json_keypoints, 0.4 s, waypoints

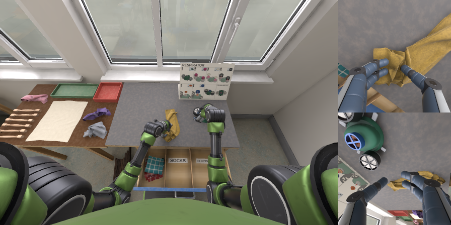R 529 -194 892, 25 27 -93, -92 37 -14, 29, tips 0 -24 145, 12 22 147, -12 23 147. L 453 18 793, 12 -10 -99, 73 -67 15, 26, tips 0 22 145, 12 -21 147, -12 -21 146. Base. Head 0 57. Camera 102 0 1601, 54 0 -84, 0 -100 0
{"right": {"points": [499.1, -226.6, 1003.7, 551.9, -203.5, 895.6, 507.0, -185.3, 888.7], "thumb": [0.0, -23.7, 145.4], "index": [11.5, 22.0, 146.9], "middle": [-11.5, 22.7, 146.6]}, "left": {"points": [438.7, 30.3, 911.7, 469.6, 2.8, 796.7, 435.8, 33.6, 789.6], "thumb": [0.0, 22.2, 145.1], "index": [11.5, -21.2, 146.7], "middle": [-11.5, -21.2, 146.3]}, "base": [0.0, 0.0, 0.000], "head": [0.002, 0.999]}

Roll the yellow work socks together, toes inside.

{"right": {"points": [499.3, -226.8, 1003.6, 552.4, -203.9, 895.5, 506.8, -185.5, 888.5], "thumb": [0.0, -23.7, 145.3], "index": [11.5, 21.5, 146.6], "middle": [-11.5, 23.5, 147.0]}, "left": {"points": [430.9, 34.5, 918.1, 466.5, 2.1, 805.7, 433.1, 32.5, 795.9], "thumb": [0.0, 22.7, 145.5], "index": [11.5, -21.0, 146.6], "middle": [-11.5, -20.9, 146.2]}, "base": [0.1, 0.0, 0.000]}
